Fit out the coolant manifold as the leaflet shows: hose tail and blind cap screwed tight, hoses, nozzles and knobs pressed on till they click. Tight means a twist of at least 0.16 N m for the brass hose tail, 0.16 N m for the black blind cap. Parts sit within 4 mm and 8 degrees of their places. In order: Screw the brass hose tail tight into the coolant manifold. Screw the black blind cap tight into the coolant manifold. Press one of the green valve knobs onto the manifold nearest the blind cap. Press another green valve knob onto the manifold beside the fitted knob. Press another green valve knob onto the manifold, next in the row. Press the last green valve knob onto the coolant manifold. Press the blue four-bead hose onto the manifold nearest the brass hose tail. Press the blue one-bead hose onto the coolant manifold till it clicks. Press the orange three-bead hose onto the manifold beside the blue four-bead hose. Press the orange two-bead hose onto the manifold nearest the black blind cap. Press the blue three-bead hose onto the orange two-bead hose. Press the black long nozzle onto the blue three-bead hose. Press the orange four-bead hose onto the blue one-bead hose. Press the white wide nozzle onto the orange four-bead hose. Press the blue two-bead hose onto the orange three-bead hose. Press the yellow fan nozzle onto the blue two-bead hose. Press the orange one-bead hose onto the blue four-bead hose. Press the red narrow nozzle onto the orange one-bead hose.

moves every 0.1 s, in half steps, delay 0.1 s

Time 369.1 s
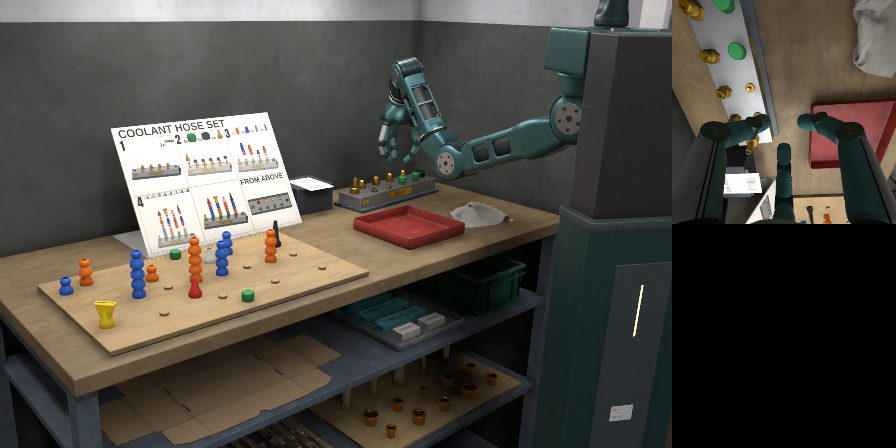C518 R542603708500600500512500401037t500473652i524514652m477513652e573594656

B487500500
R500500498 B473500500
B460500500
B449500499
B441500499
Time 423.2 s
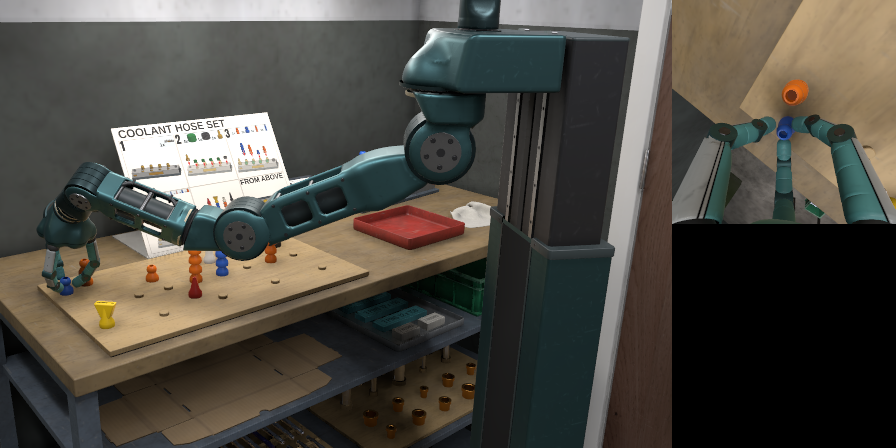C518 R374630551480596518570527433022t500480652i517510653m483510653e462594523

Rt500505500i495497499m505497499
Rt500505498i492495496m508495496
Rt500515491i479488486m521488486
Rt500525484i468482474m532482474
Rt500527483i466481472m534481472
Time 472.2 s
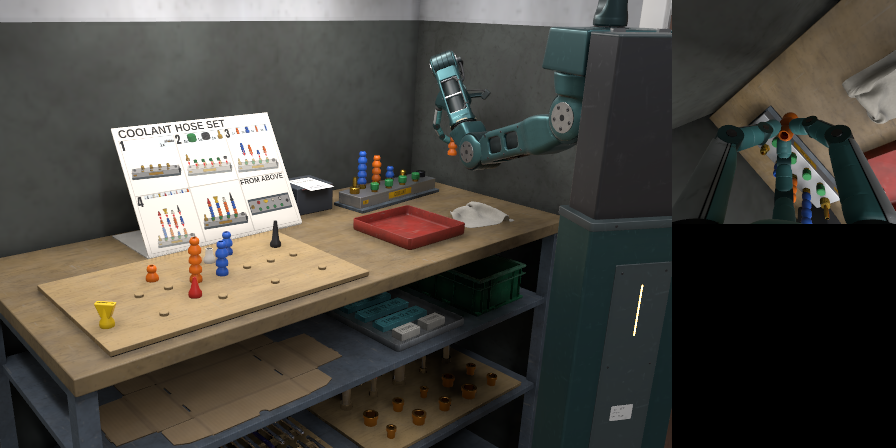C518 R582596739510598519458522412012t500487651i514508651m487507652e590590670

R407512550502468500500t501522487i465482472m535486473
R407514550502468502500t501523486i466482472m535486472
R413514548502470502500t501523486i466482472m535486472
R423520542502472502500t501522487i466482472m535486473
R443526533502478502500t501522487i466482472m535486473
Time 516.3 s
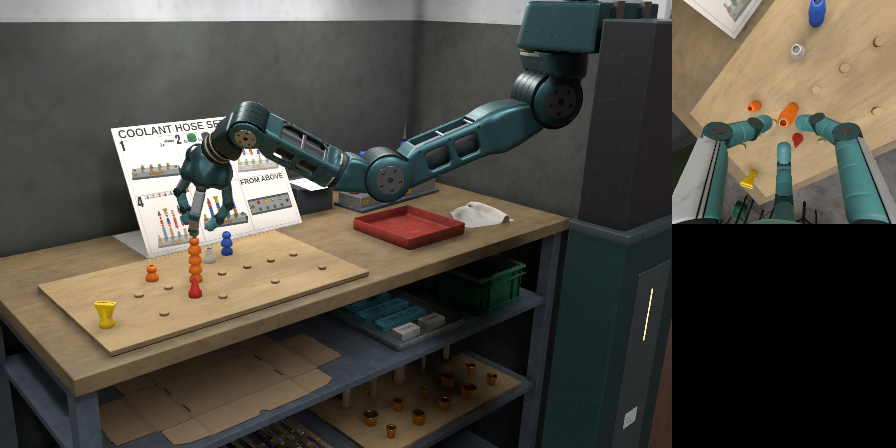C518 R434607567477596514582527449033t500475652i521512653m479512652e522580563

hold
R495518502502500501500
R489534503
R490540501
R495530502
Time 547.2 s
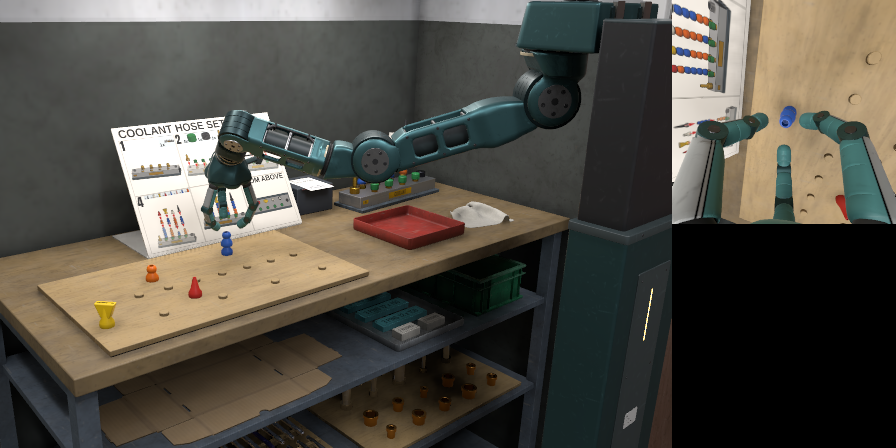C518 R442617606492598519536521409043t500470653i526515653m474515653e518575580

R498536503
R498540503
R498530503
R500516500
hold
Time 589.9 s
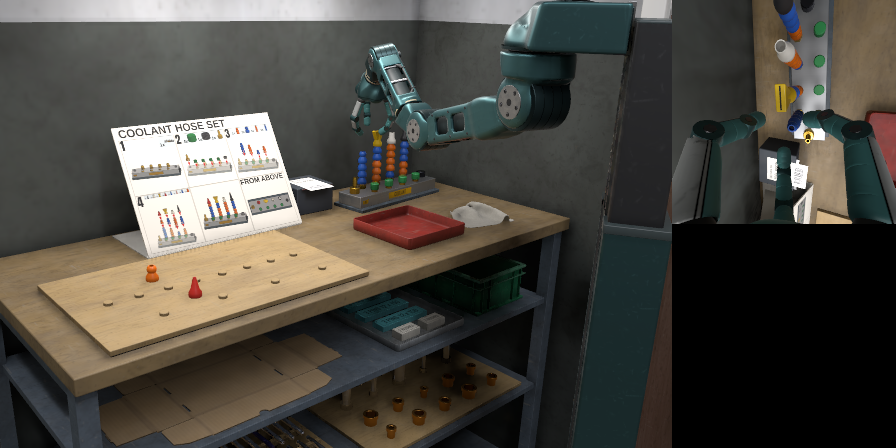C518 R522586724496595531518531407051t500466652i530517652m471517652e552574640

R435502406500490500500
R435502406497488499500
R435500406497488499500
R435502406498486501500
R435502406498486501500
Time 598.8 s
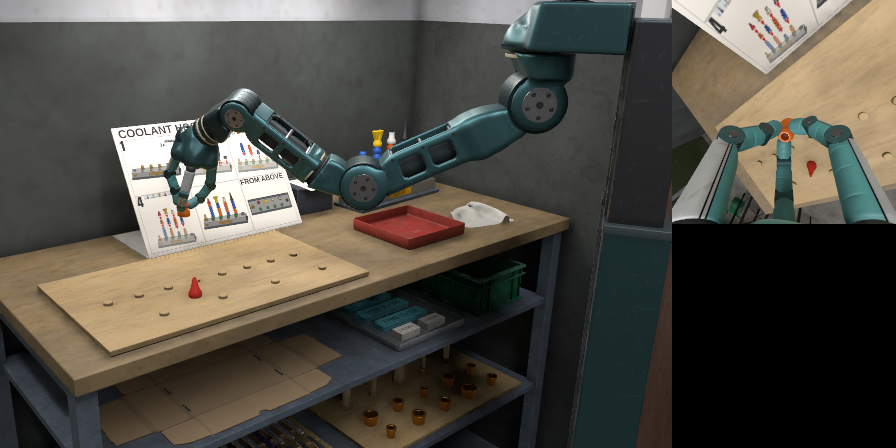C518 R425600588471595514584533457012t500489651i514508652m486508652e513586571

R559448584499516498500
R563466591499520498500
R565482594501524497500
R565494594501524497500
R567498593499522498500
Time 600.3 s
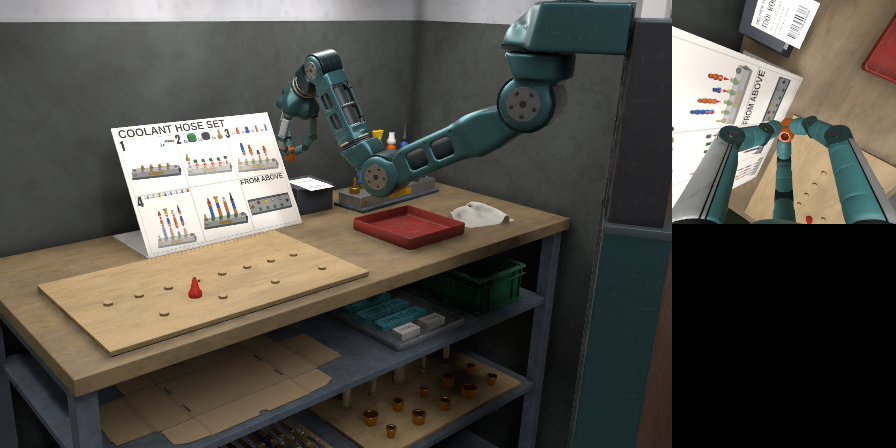C518 R475588659483595525551530419012t500489651i514508651m486508652e527590608

R565500594500522500500
R567500593500522500500
R567498593499520498500
R567498593499520498500
R567498593500520500500
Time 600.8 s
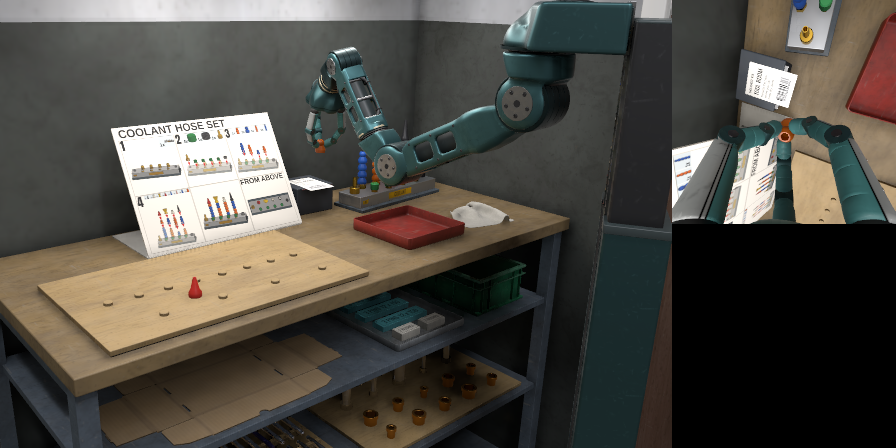C518 R492588683489596527535529411012t500489651i514508651m486508652e536587621

R567500593502520499500
R565498594502520499500i468483474
R564500592500520500500
R564502588500522500500
R559504579502520499500
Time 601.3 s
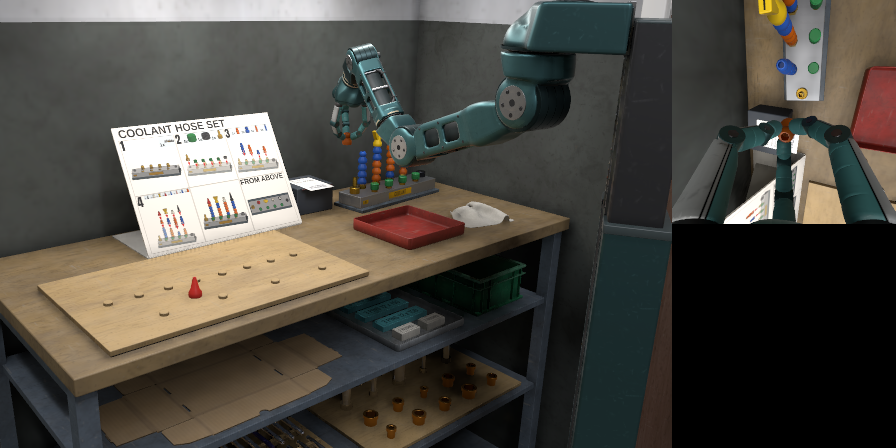C518 R510588708494596527519528406012t500489651i514508651m486508652e545579633

R545510564502514499500
R531516544i468483474
R516514523i468483474
Rt500524485i468483474
Ri468483474
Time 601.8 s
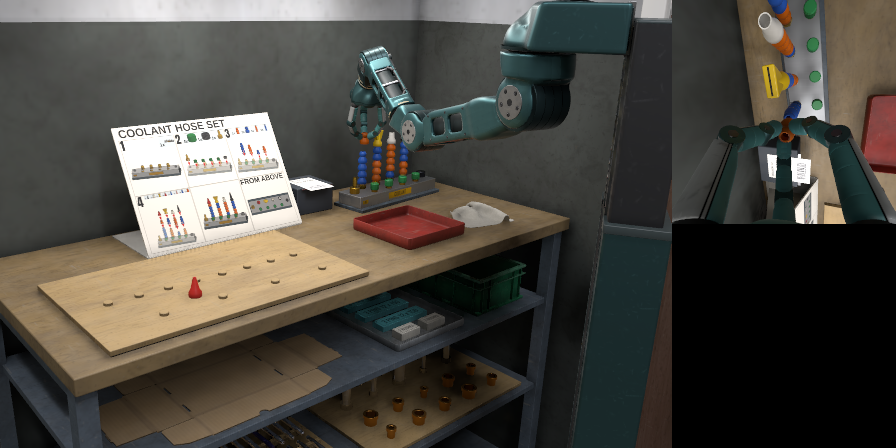C518 R520590723498596528509528404012t500489651i514508651m486508652e550573639

Ri468483474
Ri468483474
Ri468483474
Ri468483474
Ri468483474
Ri467483474
Ri467483473
R499510503498500504500i467483473
R498528508494500506500i467483473
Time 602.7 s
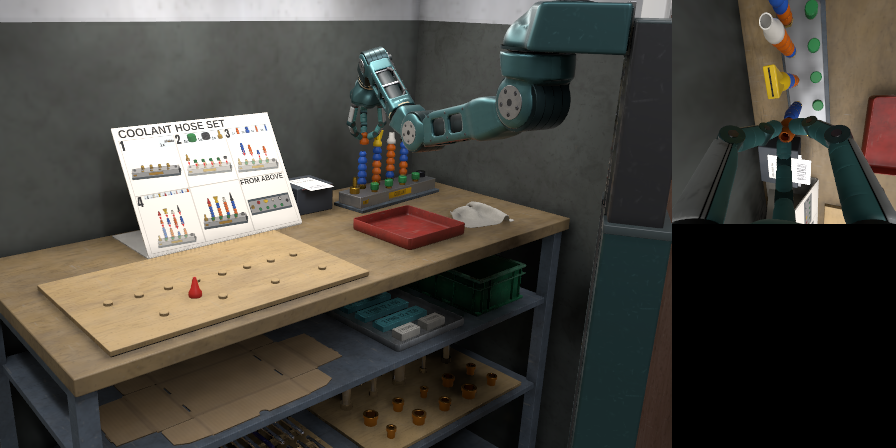C518 R520590723498596528509528404012t500489651i514508651m486508652e550573639

R497538511492500507500i467483473
R497532506i467483473
R499524503i467483473
R500522500i467483473
R500516500i467483473
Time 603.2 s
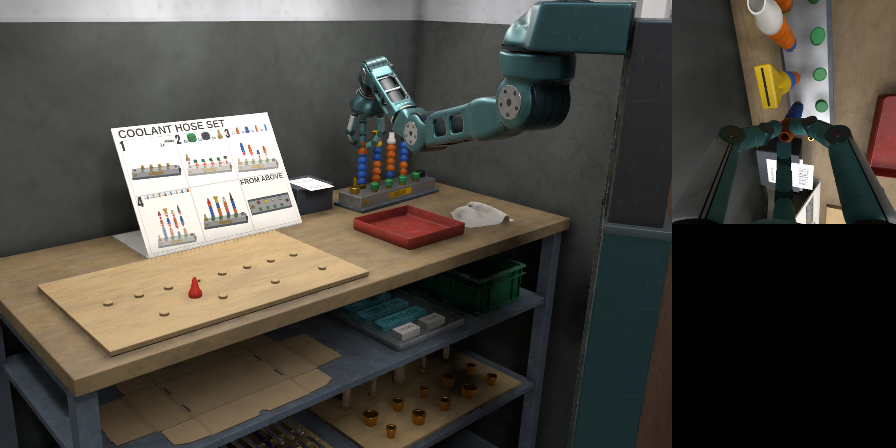C518 R520598724494597524508525403012t500489651i514508651m486508652e552574640

R500510500i467483473
Ri467483473
Ri467483473
Ri467483473
Rt500513493i482491489m518489489
Rt500500501i499500500m501500500
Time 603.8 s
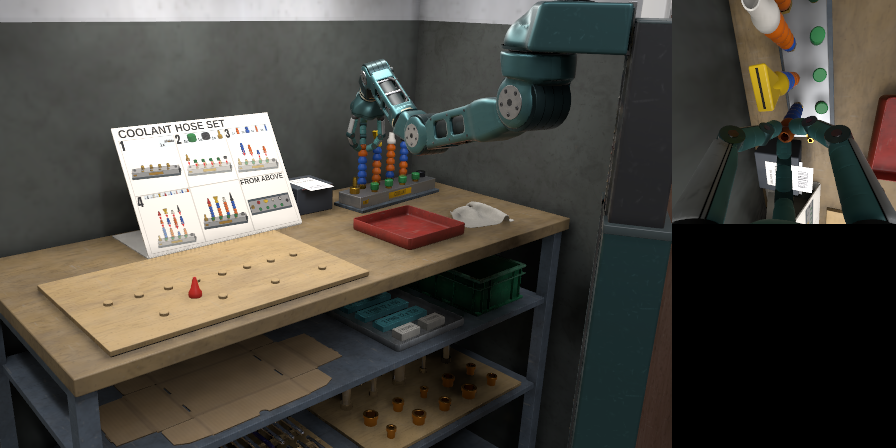C518 R520599724494597525508525404012t500489651i514508651m486508652e552575639

Rt500499500i501500500m499500500
Rt500498500i501501500m499501500
Rt500498499i502501500m499501500
Rt500498499i503502500m498501499
Rt500489500i509505501m493504500
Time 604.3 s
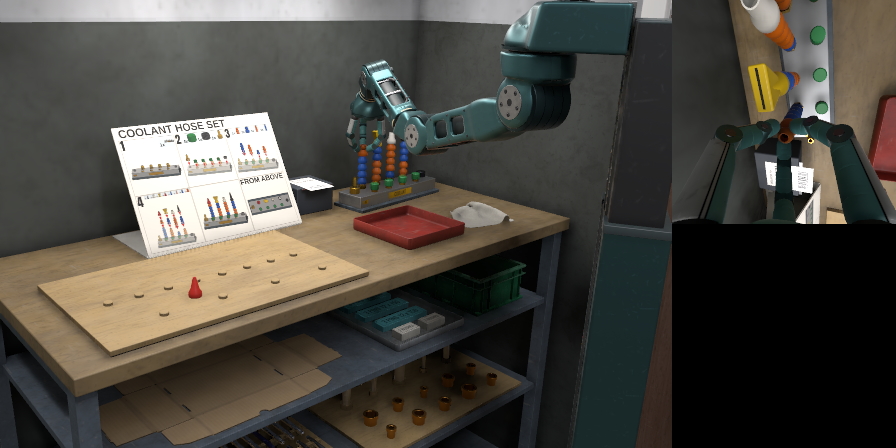C518 R520599724494597525508525404017t500485652i514508651m483510652e552575639

Rt500488501i514508502m491505500
Rt500490501i515509503m493504501
Ri505503501m498501500
Rt500498500i499499500
hold
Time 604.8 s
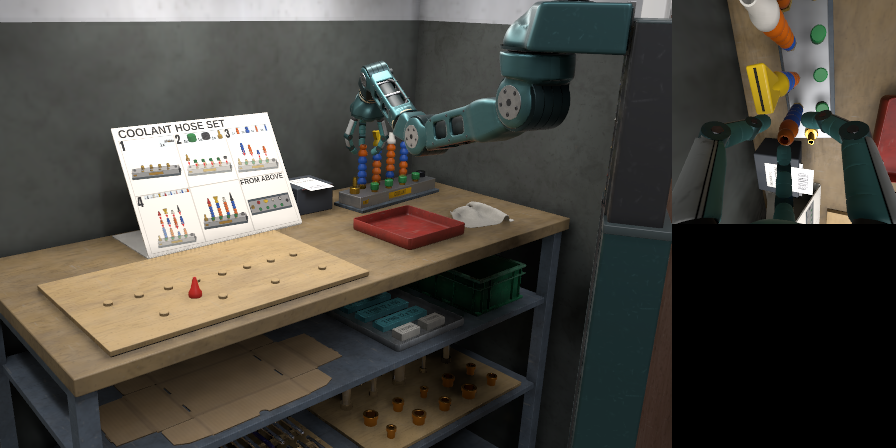C518 R520600724494597524508525403041t500473652i527516653m476514652e552576639

hold
hold
R498472497
R494448485500498500500
R478448455499492498500
R464474424496488498500
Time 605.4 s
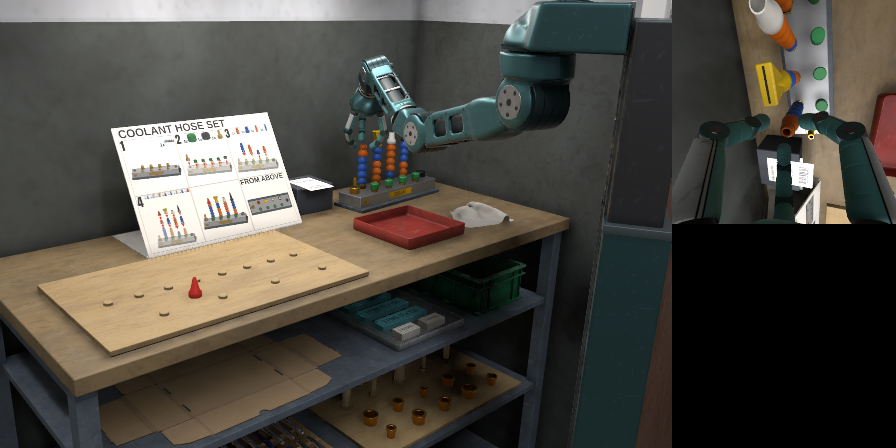C518 R519595723494597524509525404039t500472652i525514652m476514652e551574640

R453492405495484496500
R450500400495484496500
R449502398495484496500
R449502398494484497500
R451502397494482497500
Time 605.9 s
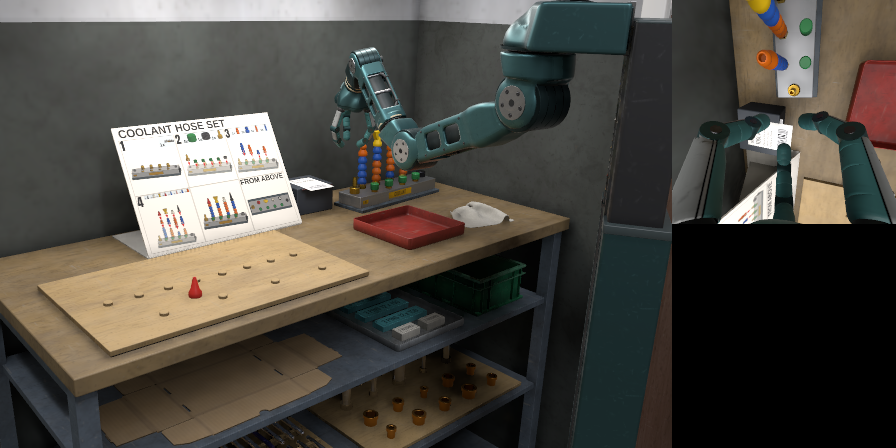C518 R508591700493597521522522405039t500472652i525514652m476514652e544583631

R451502397495482496500
R451500397495484496500
R449500398494484497500
R449500398494484497500
R452502399494484494500
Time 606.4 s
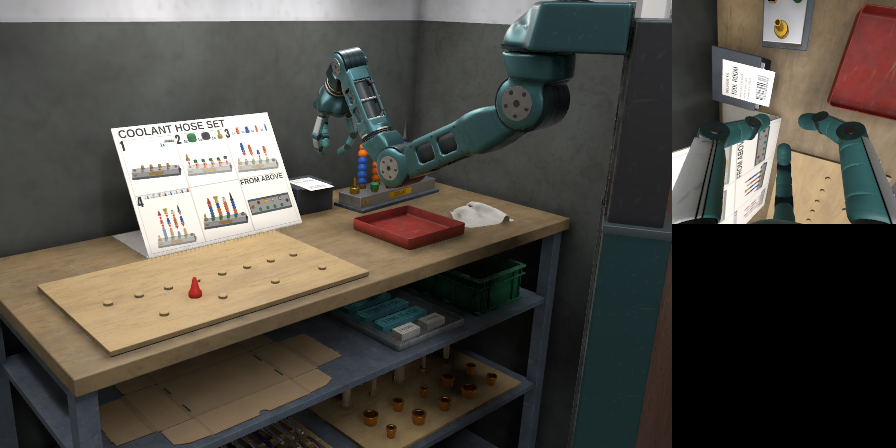C518 R495591674493598517536518409039t500472652i525514652m476514652e535589619

R452502399495484496500
R450500400495482496500
R450500400495484496500
R450500400494484497500
R452500399494484497500
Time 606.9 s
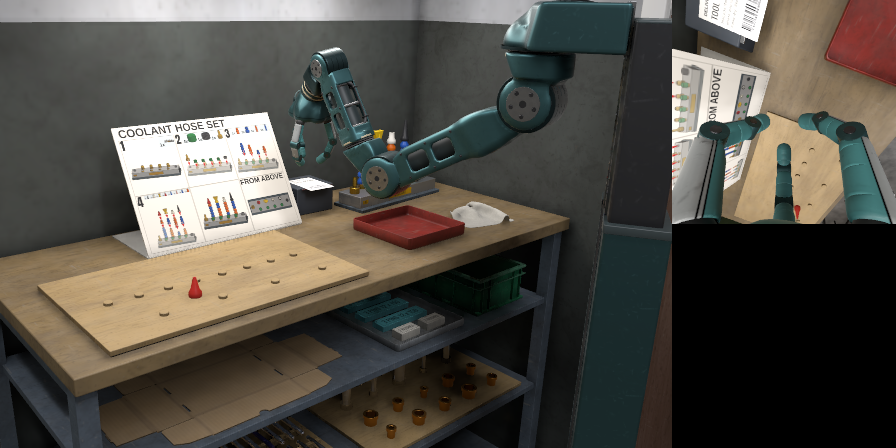C518 R482591648495599512550513414039t500472652i525514652m476514652e526591606

R452500399496482498500
R450500400496482498500
R450500400495484496500
R450498400495484496500
R452500399496484498500
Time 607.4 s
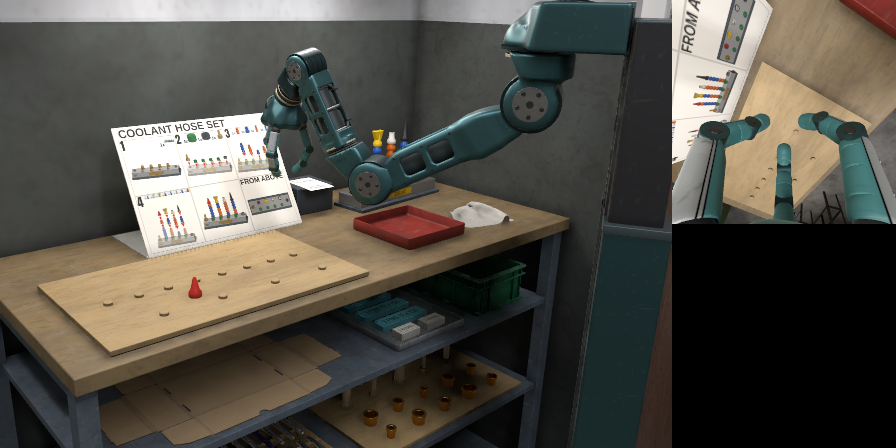C518 R470592621496600508562509422039t500472652i525514652m476514652e519590591

R452500399495484499500
R450500400495484499500
R451504401494480497500
R451510401495478496500
R451518401495480496500
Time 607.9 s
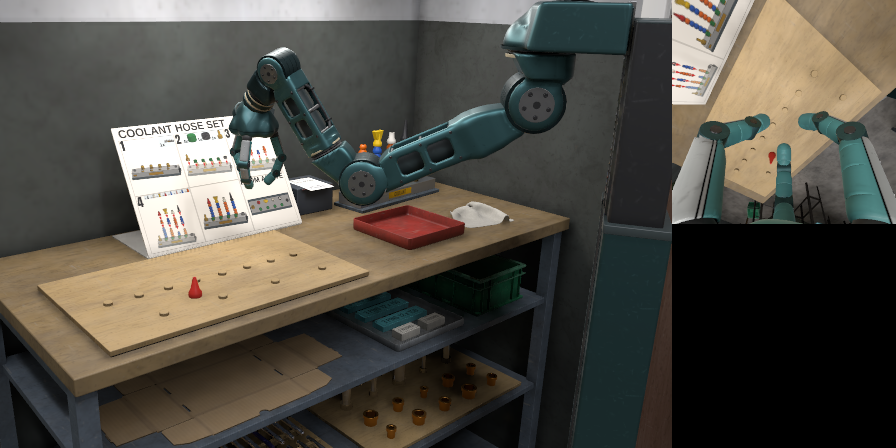C518 R457592595498600503574504433039t500472652i525514652m476514652e513585576

R452528403496484498500
R456540405497490499500
R458548409
R459560415
R460568421
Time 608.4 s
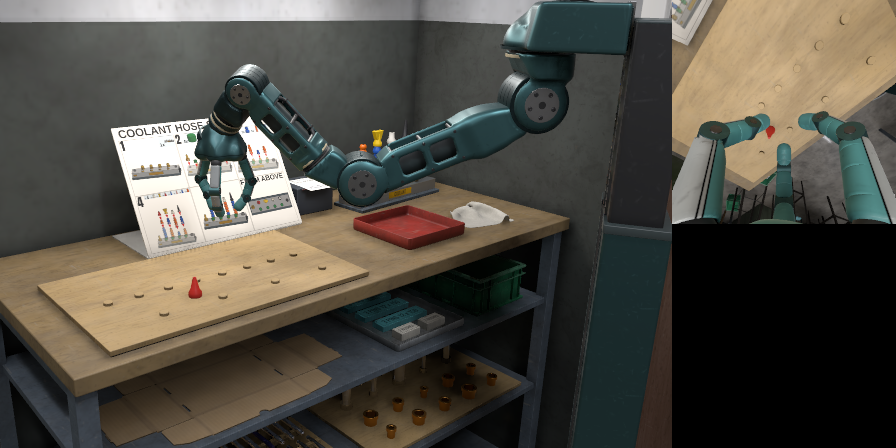C518 R445600570501600501581500442039t500472652i525514652m476514652e511582563

R464576428
R469576437
R476566451
R482548466
R493524483
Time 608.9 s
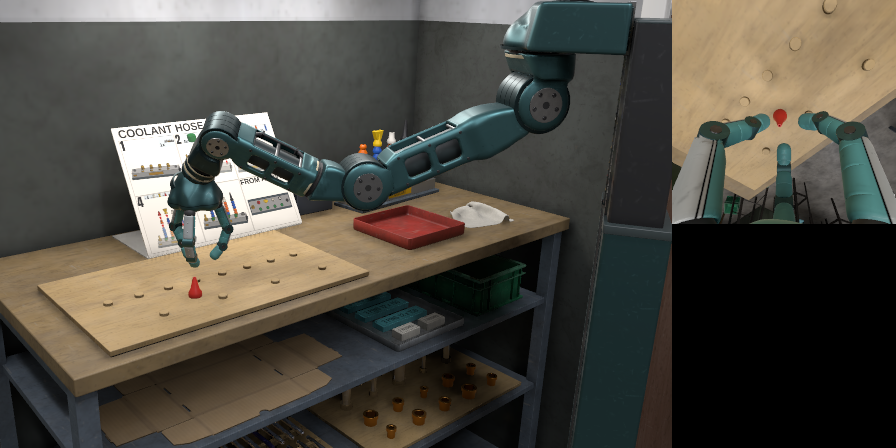C518 R436619552501600501581500442039t500472652i525514652m476514652e512581553

R497508495
R500500500498500501500
hold
hold
hold
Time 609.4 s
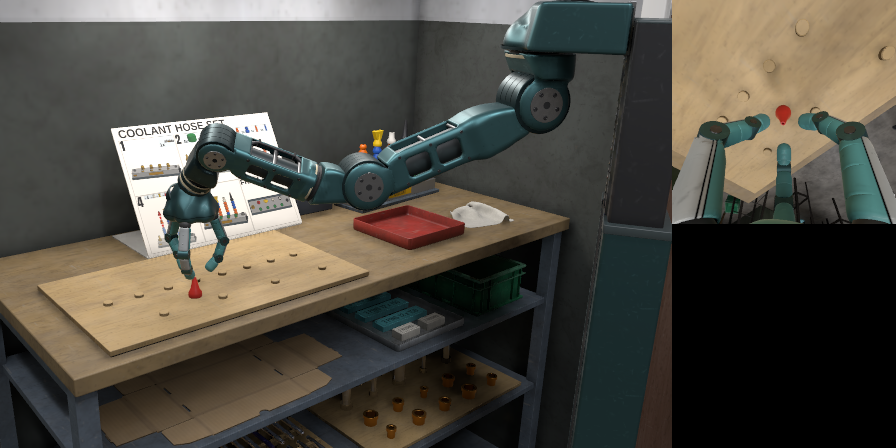C518 R435622550500600500581500442039t500472652i525514652m476514652e512581552

R499518503
R498534504
R499544503
R498542501
R500538500
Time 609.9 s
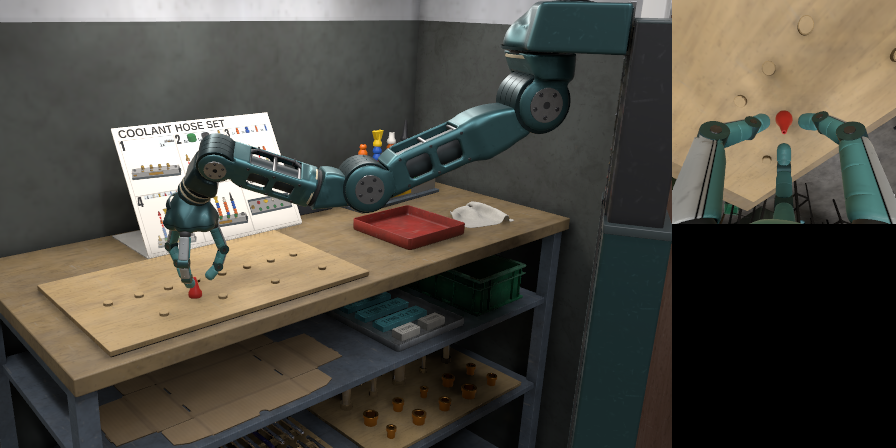C518 R435627550500600500581500442039t500472652i525514652m476514652e512582552

R500526500
R500514500
R500504500
hold
hold
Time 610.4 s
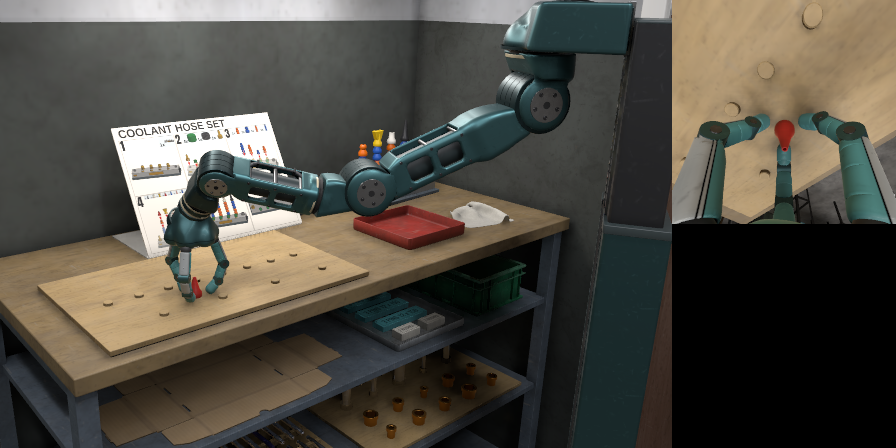C518 R435633550500600500581500442039t500472652i525514652m476514652e513584553

Rt500502500i498499500m502499500
Rt500505500i496498500m504498500
hold
Rt500505500i496498500m504498500
Rt500505500i496498500m504498500
Ri496498500m504498500
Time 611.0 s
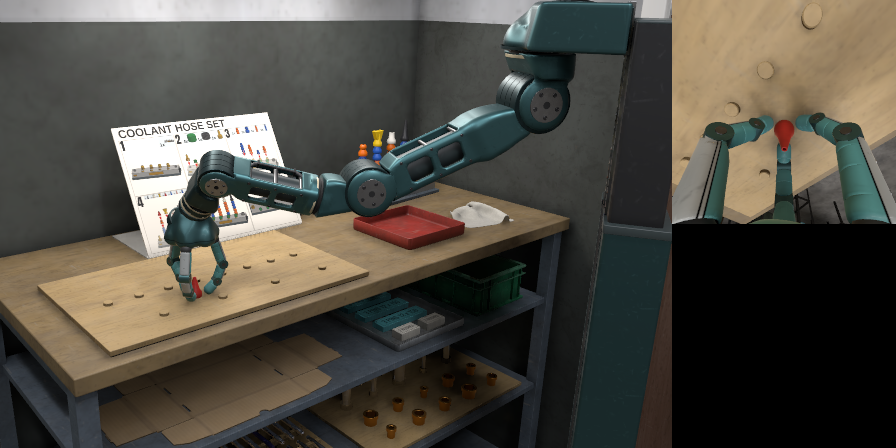C518 R435633550500600500581500442030t500477652i521512652m480512652e513584553

Rt500505500i496498500m504498500
Rt500505500i496498500m504498500
Rt500501500i499500500m501499500
Rt500510495i486492493m514492493
Rt500520488i474485482m526485482
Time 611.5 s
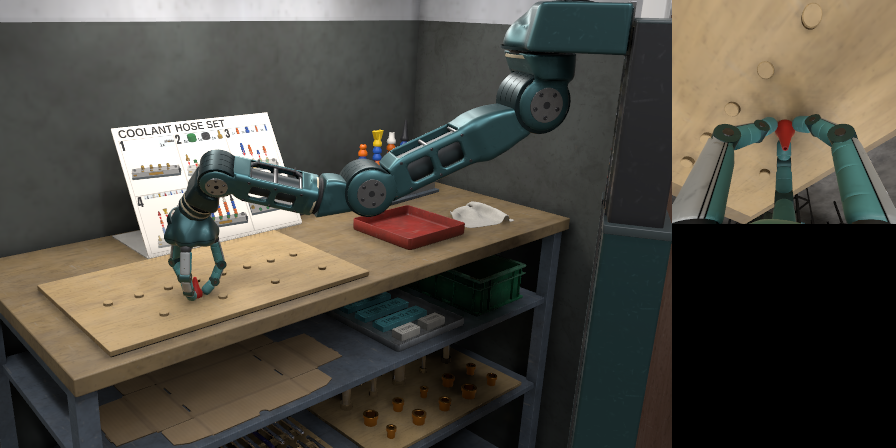C518 R435633550500600500581500442022t500482653i518510653m483510653e513584553

Rt500527483i467481474m534481473
hold
R500494500i468482476m532482475
R502470503
R504440507
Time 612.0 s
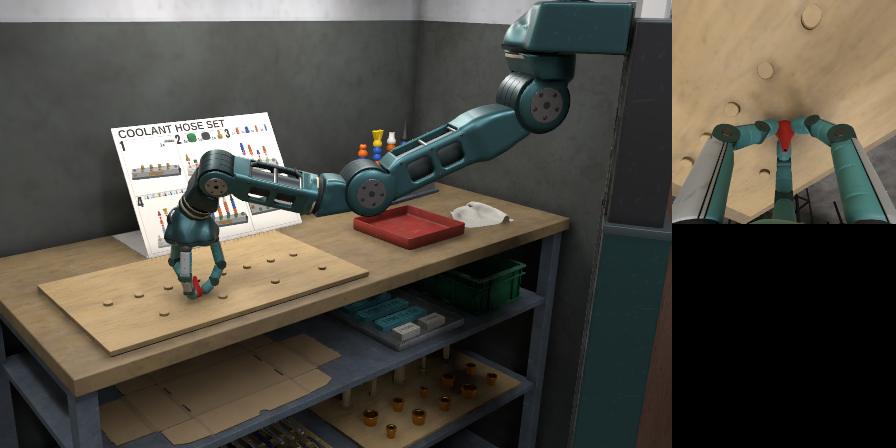C518 R435632550500600500581500442018t500484651i516509651m485509652e513584553

R511414522500502500500
R518400538500504500500
R525398550500506500500
R529404557500506500500
R536422572500512500500
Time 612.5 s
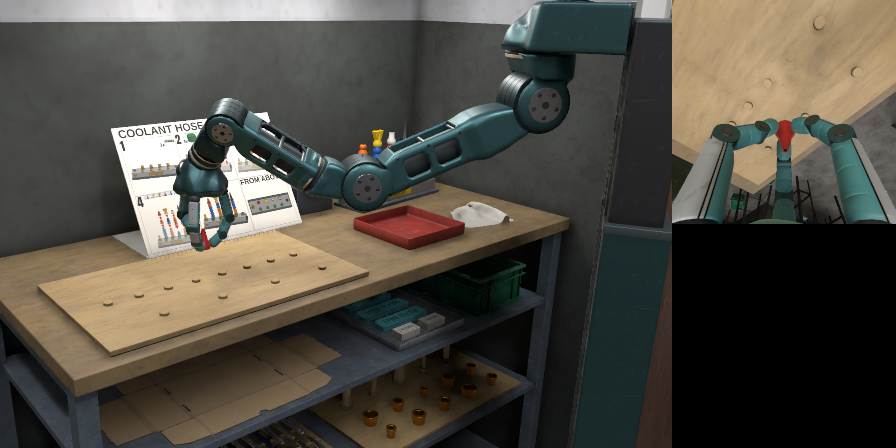C518 R439610558499600500580501439018t500484651i516509651m485509652e512582556

R542442587501520497500
R546470594501528497500
R546492594501528497500
R538512575499518498500
R527520554
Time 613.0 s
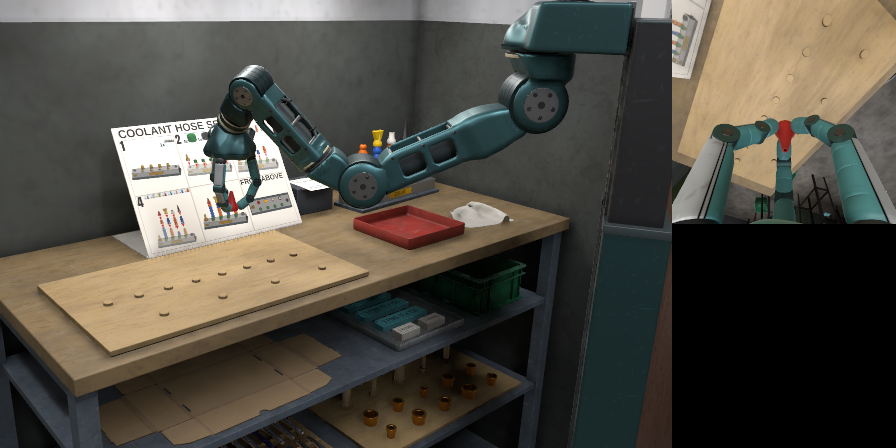C518 R450600580499600500567500425018t500484651i516509651m485509652e512584566

R514514527502502499500
hold
R499500498
hold
hold
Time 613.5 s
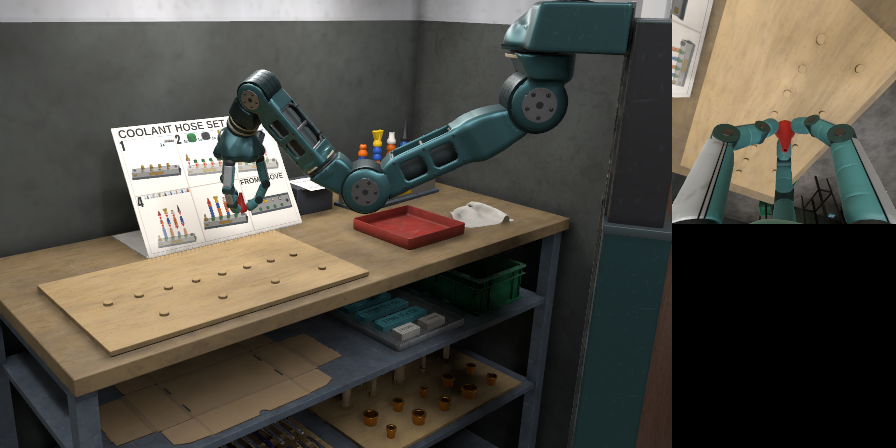C518 R452602585500600500565500424018t500484651i516509651m485509652e514588570

hold
B500500497
B500500490
B500500478
R500500504 B500500465
B500500454
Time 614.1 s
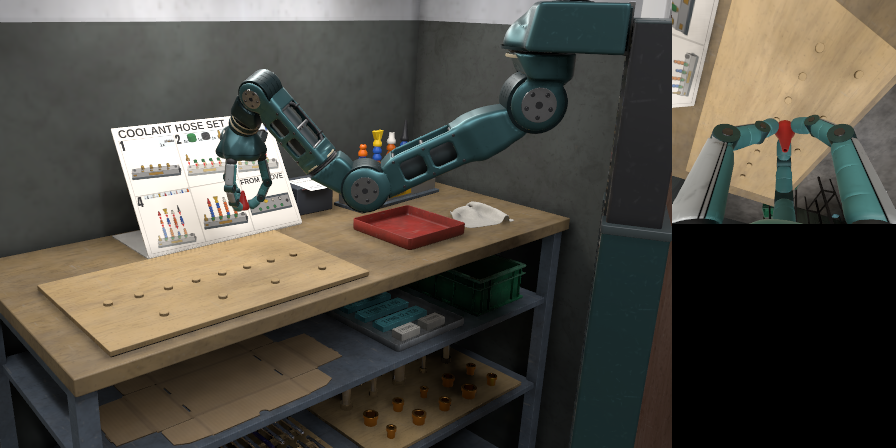C518 R453602591500600500562500422018t500484651i516509651m485509652e514588573

B500500444
R501500502 B500500436
B500500428
R501498502 B500500423
B500500419
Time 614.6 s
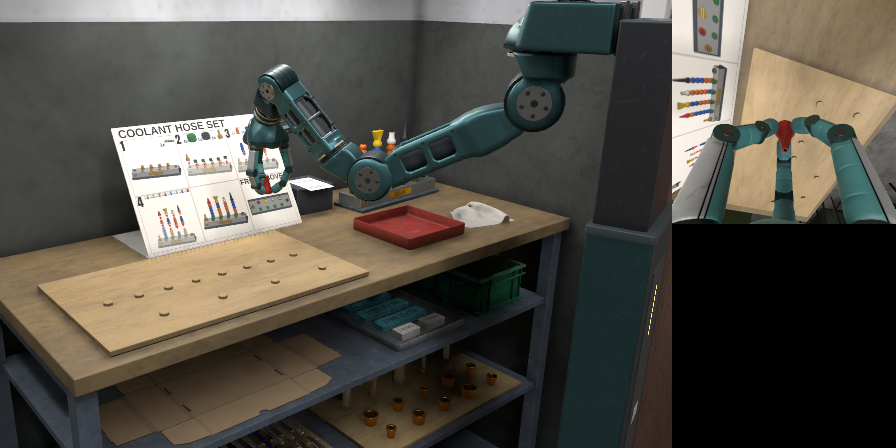C518 R464602625500600500544500410018t500484651i516509651m485509652e519588592

B500500418
B500500418
R500500500 B500500420
B500500423
B500500429
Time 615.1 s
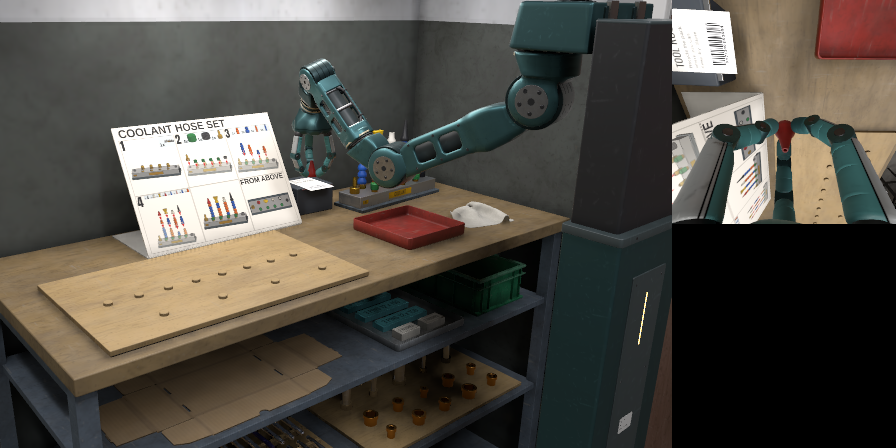C518 R489602664500600500516500401018t500484651i516509651m485509652e531588616

B500500436
B500500444
R499500497 B500500454
B500500465
R497500497t500525485i468483476m533482475 B500500478
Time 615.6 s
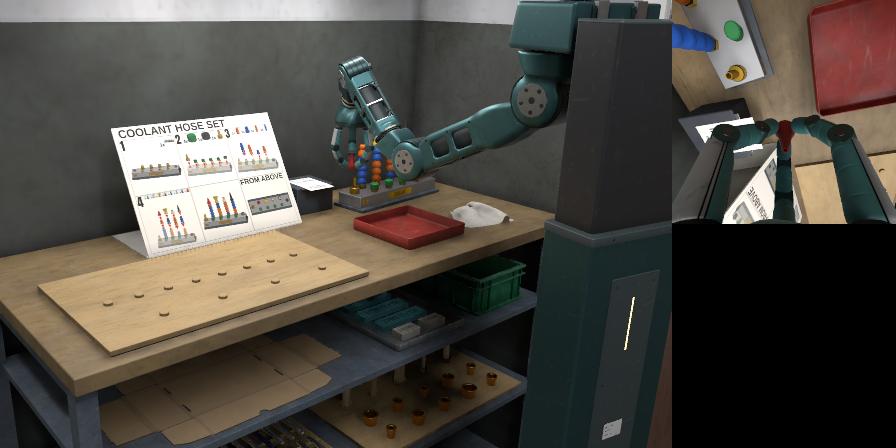C518 R512602686500600500495500400018t500484651i516509651m485509652e545588632

Ri468483476m533482475 B500500490
R497500497i468483476m533482475
Ri468483476m533482475
Ri468483476m533482475
Ri468483476m533482475
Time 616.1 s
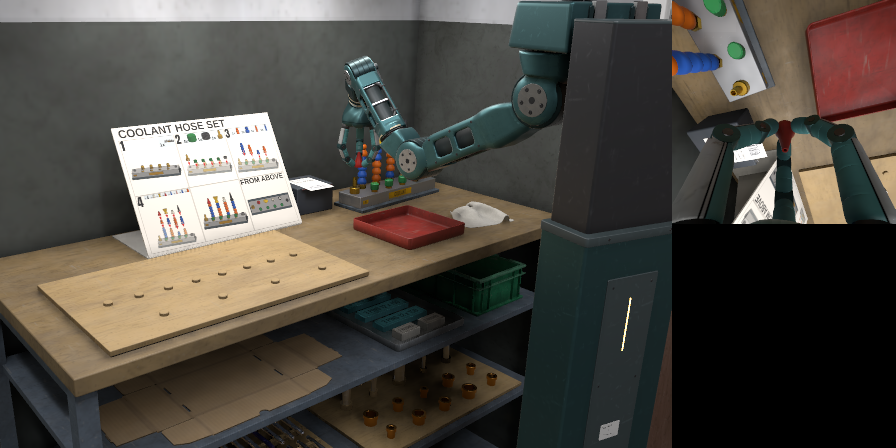C518 R515602688500600500492500400018t500484651i516509651m485509652e548588634

Ri468483476m533482475
Ri468483476m533482475
Ri468483476m533482475
Ri468483476m533483475
Ri468483476m533483475
Ri468483476m533483475
R500492506i468483476m533483475
R503474521500498500500i468483476m533483475
R506454541500494500500i468483476m533483475
R508440560500492500500i468483476m533483475
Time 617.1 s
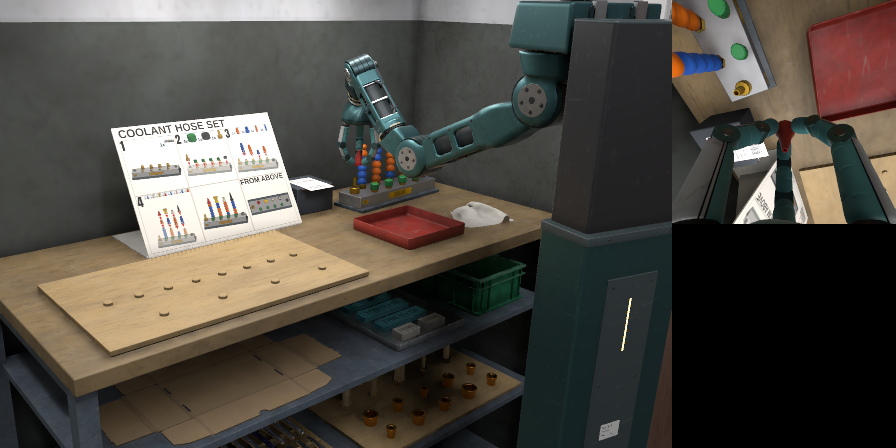C518 R515600690500600500493500400018t500484651i516509651m485509652e548586635

R512438575500490500500i468483476m533483475
R512450590500482502500i468483476m533483475
R513468594500474502500i468483476m533483475
R512488592502470500500i468483476m533483475
R510504581502474500500i468483476m533483475
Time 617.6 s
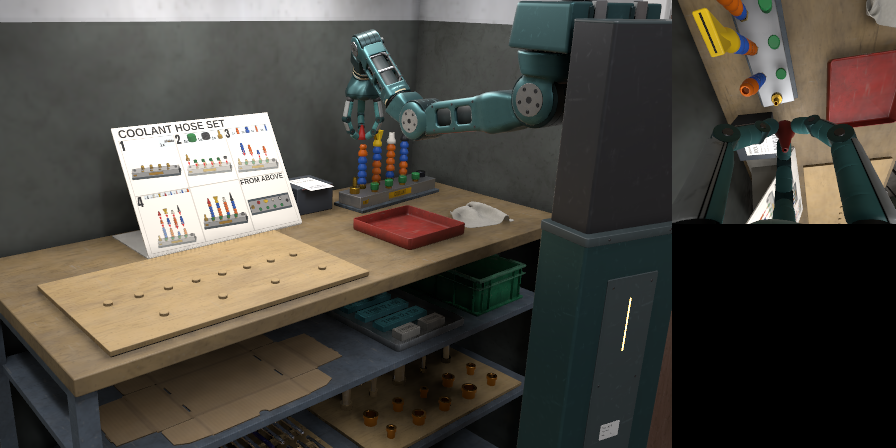C518 R518587709500600499506499400018t500484651i516509651m485509652e551566647

R507516562501484502500i468483476m533483475
R504516542i468484477m533483475
R501512521i468484477m533483475
Ri468484476m533483475
Ri468484476m533483475
